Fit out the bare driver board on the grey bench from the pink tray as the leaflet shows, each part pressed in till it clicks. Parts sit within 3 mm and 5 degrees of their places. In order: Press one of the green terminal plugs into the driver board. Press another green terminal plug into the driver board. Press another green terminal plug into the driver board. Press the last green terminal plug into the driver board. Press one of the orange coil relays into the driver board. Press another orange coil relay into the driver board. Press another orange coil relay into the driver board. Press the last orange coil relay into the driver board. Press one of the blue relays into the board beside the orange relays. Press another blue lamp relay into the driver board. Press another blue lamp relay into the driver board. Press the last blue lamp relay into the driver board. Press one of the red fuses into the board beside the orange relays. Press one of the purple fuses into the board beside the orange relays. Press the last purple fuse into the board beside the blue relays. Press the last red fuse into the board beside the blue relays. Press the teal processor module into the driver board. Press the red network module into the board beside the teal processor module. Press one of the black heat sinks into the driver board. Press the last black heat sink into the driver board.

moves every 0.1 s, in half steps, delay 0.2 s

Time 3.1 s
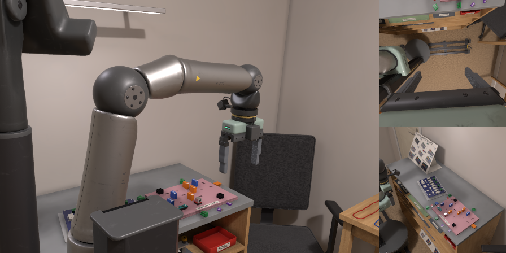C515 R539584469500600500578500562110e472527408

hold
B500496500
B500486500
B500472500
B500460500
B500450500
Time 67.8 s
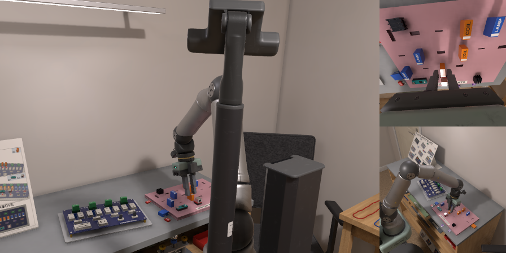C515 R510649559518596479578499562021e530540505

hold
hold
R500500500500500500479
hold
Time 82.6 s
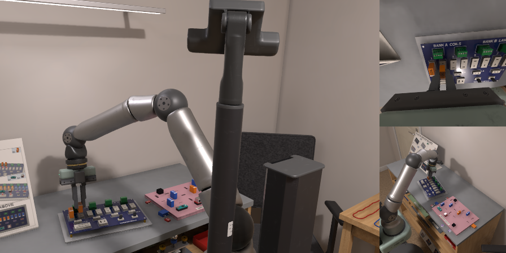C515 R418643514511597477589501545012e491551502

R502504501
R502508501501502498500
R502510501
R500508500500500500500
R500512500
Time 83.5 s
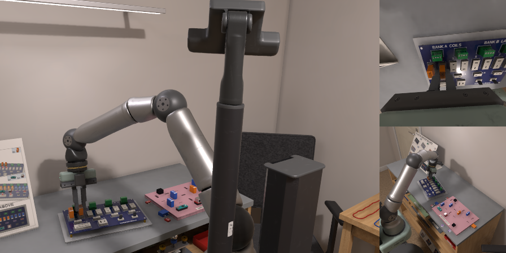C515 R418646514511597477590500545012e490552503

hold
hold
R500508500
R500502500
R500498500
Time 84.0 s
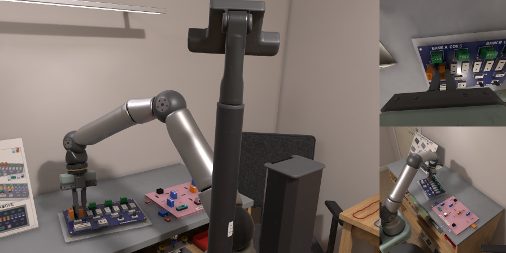C515 R418647514512597477590500545012e490552503

R500496500
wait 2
R499496502500500500510
hold
R500498500
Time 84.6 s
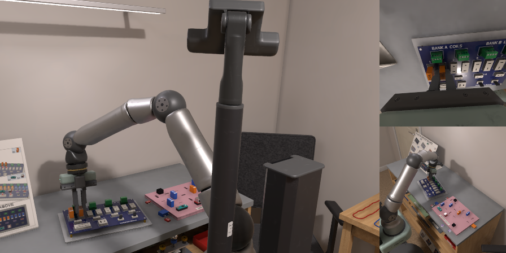C515 R418647514512597477590500545015e490552503

hold
R500492500
R500476500
R500464500
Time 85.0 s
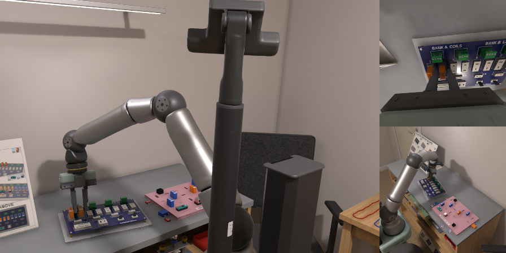C515 R418646514512597477590500545022e490552503

R500462500
R506474505
R519488512500498500500
R542498527
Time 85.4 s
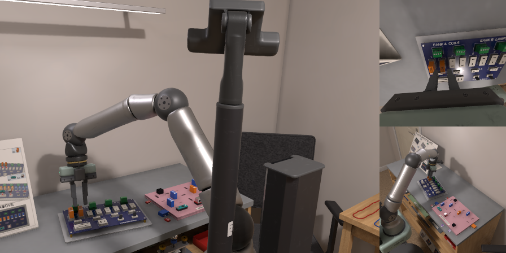C515 R418639514511597477590500545022e492549501

R569500545500496500500
R588500559498494499500
R599500565498494499500e557480511
R604500568500494500500e561482509
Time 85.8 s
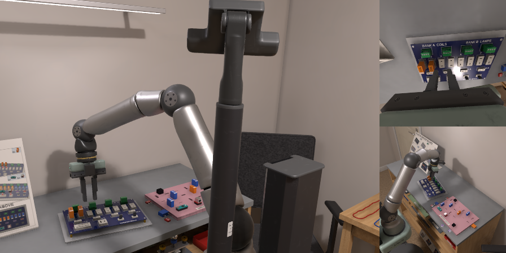C515 R430638522512597477588500547022e501545502

R607500568500492500500
R604500568500492497500
R605500570500494497500
R605500570500494500500
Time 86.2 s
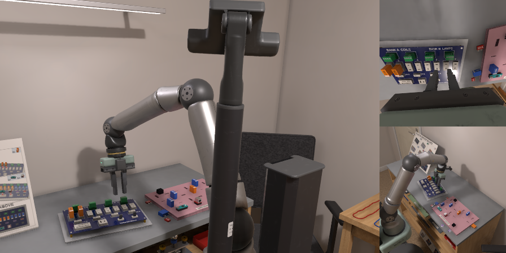C515 R453638537513597477586500552022e513541503

R604500568500494500500
R604500568500494497500
R604500568500494497500
R604500568500494500500
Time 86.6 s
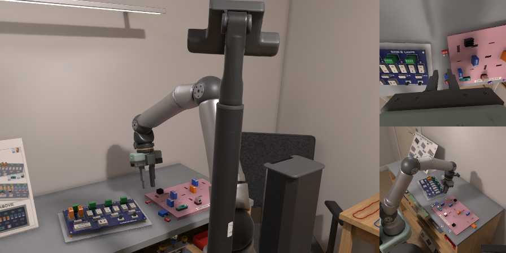C515 R477638552515596478583500556022e522540505

R605500570500492500500e540508523
R599504565e538512526
R586508555501494498500e529514525
R563516540
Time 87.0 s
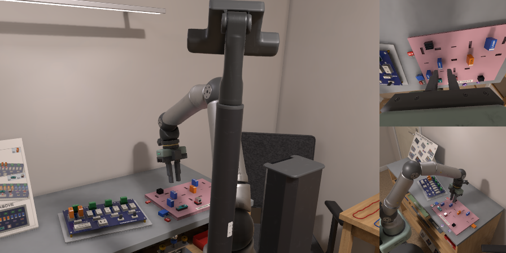C515 R500638567516596478580501560022e530542509

R536524525
R516526512
R505518504500498500500
R500510500
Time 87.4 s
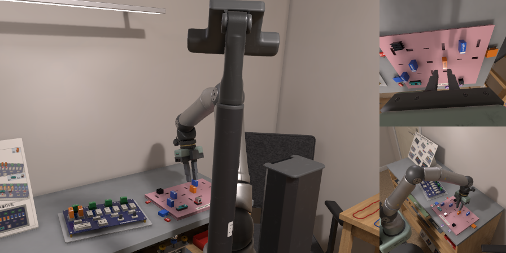C515 R512642575517596479579500562022e534545514

hold
R500502500
hold
hold
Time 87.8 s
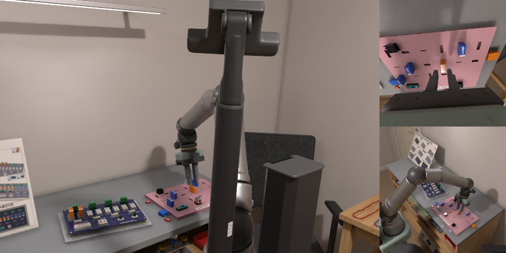C515 R512644575517596479578500562022e534545514

hold
R500510500498502499500
R502518501
R502522501
R500520500
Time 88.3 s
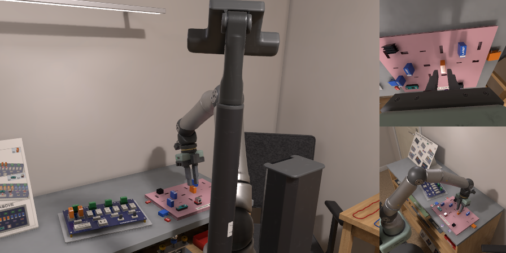C515 R512646576517596478579500562022e533546515

R500518500
R500512500
R500506500
hold
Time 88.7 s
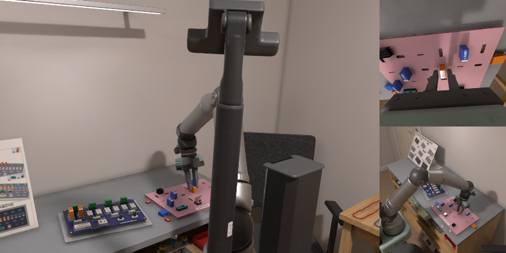C515 R513650575517596478579500562022e533547517

hold
R500500500501500498478
hold
R500500500500500500500
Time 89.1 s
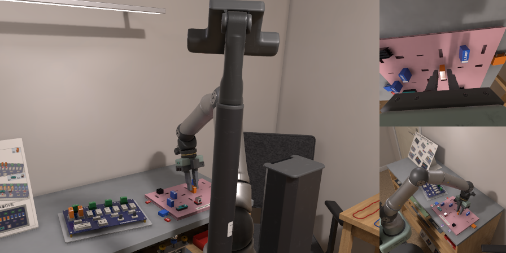C515 R513650576518596478579500562017e533548517

hold
hold
hold
R500486500
R500470500
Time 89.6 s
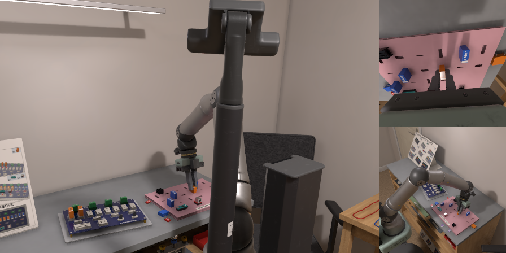C515 R513650576518596478579499562012e533548517

R495448496
R489432492
R465420476500502500500
R442416461500504500500
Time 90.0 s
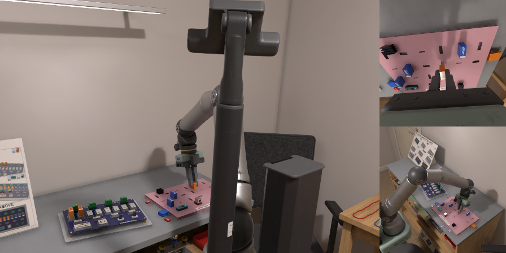C515 R512642575517596478579499562012e533544512

R418420446500506500500
R404428435500506500500
R398448433498506499500
R396468432497508500500e476492479
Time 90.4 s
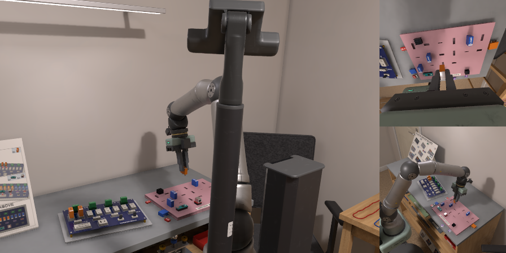C515 R497624565517596479581499559012e528538501

R396486432499508502500e478496486
R399496431500506500500
R397500430500506500500
R396502432499508502500
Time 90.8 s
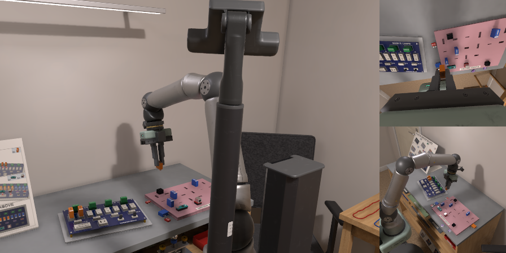C515 R474617550516596477584499554012e521537498

R397502430499508502500
R396506432500506500500
R396520432502506501500
R401540432500508503500
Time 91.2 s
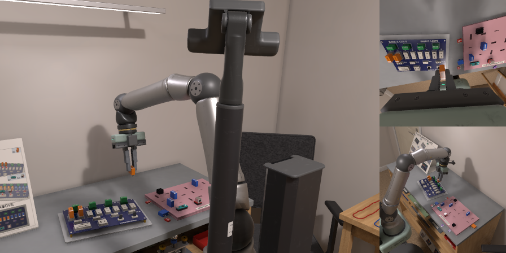C515 R451618534515596476587499550012e512539497

R410564440500506503500
R425580451499504502500
R450580467500504500500e459532524
R474570485
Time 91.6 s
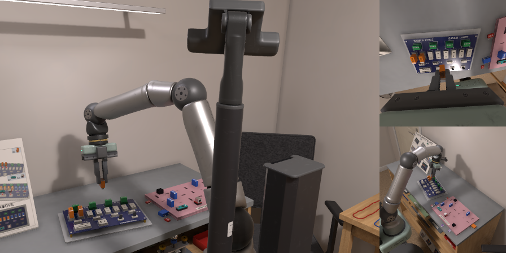C515 R430629520513596476589499546012e499545500

R491544496
R498522499
R502508501
R502504501
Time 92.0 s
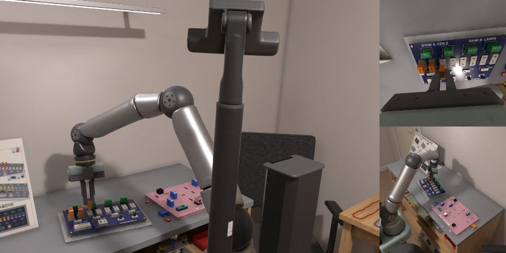C515 R424641517513596476590499544012e495549503

R502502501
hold
R500502500
hold
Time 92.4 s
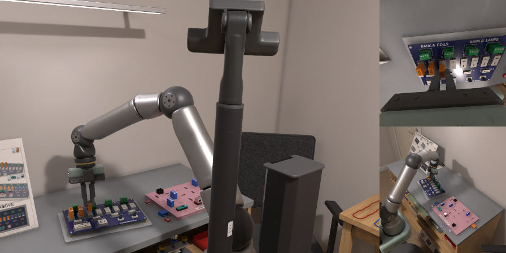C515 R424642517513596476590499545012e495549503

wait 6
R502500501
hold
hold
hold
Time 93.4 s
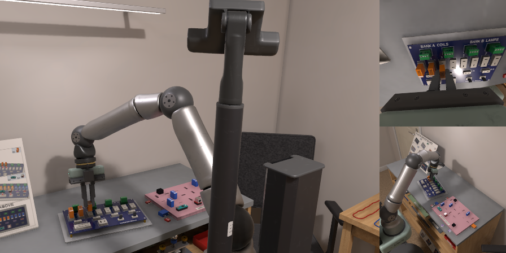C515 R425643517513596476590499545012e495549503

R500504500499500502500
R502508501
R502508501
R500508500
R500512500
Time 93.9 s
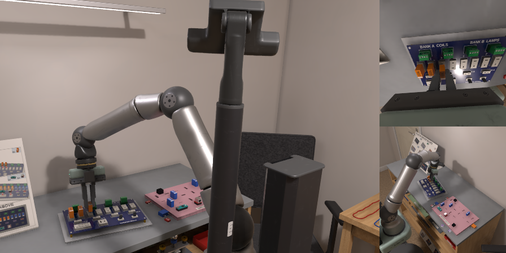C515 R425644517512596475590500545012e495549504

R500516500
R501522498
R501526498
R501522498
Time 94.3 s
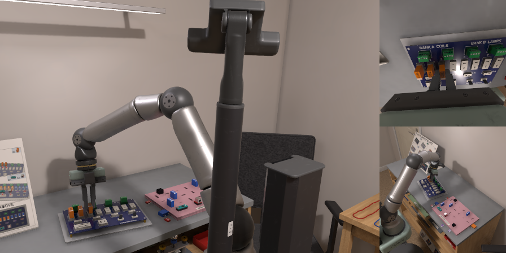C515 R425645517512596475590500545012e495550504

hold
hold
R501512498
R500504500
R500500500
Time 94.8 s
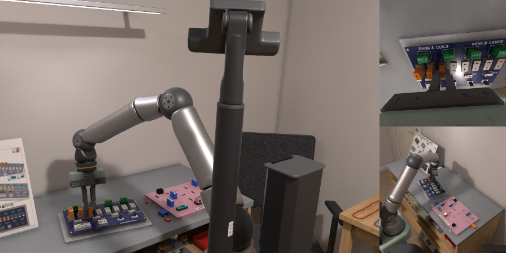C515 R425646517512596475590500545012e494550505

R500496500
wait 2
R500496500500502500510
hold
R502496501500500500500
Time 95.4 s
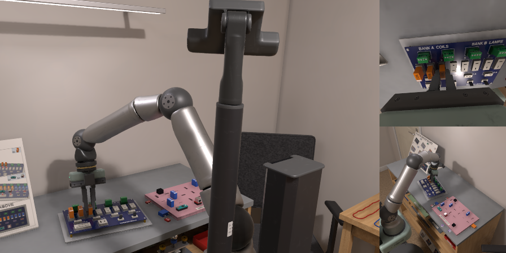C515 R425646517512596475590500544017e494550504

hold
R500488500
R500466500
R510444507502502501500
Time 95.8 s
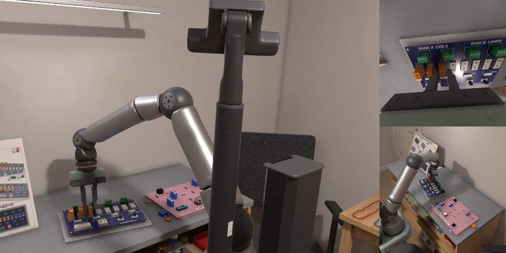C515 R425644517512596475590500544022e495549504

R526434519502508501500
R549444535502516501500
R575472554504524501500
R591492566506528502500
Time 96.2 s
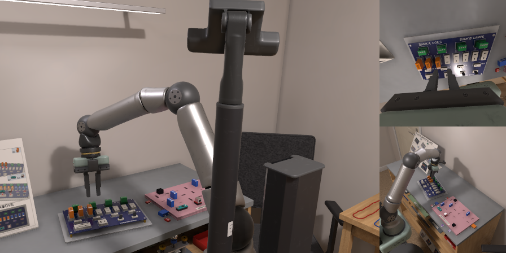C515 R431631521510597476592500538022e502543500

R597498571506530502500
R600500573507532500500
R600500573507532500500
R599500572507532500518e545488494
